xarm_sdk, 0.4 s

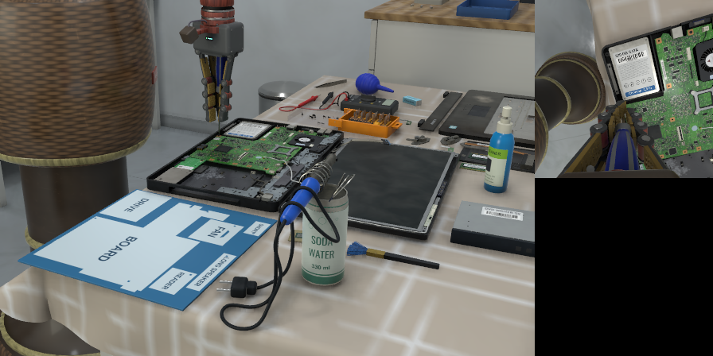R 351 -164 65, -1 0 -100, 80 -60 0, 11. Base. Camera 416 -1443 457, 2 92 -39, 100 -2 1
arm.set_servo_cartesian([350.7, -164.2, 64.7, -179.7, 0.2, 53.1])
arm.set_gripper_position(68)
base.move(0.0, 0.0, 0.0)

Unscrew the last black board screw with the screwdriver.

arm.set_servo_cartesian([350.2, -166.1, 64.3, -180.1, 0.3, -0.3])
arm.set_gripper_position(9)
base.move(0.0, -0.1, 0.0)
